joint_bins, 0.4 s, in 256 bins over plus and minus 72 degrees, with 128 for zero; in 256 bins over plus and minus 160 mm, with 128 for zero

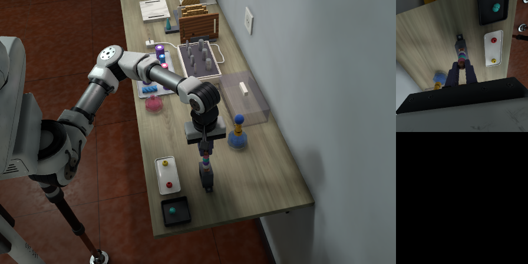R joints -61 101 75 116 74 99 33, 662 15 161, 1 1 -100, -100 1 -1, 15. Torso joints 566. Camera 521 -637 1020, 12 64 -76, 98 -21 -3

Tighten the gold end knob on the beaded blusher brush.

128 130 129 128 126 126 214 25 127
